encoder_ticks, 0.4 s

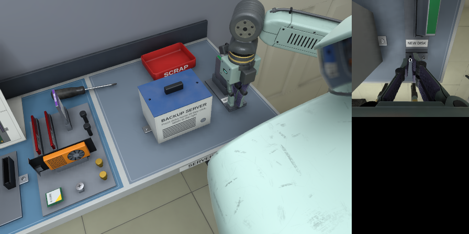R joints 88 104 -66 132 116 -98 -132, 529 -103 47, 0 -1 -100, 0 -100 1, 7. Torso joints 562. Camera 104 249 611, 60 -24 -77, -42 -91 -4
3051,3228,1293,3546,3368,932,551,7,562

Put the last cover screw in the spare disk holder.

3051,3219,1282,3554,3355,937,553,0,562
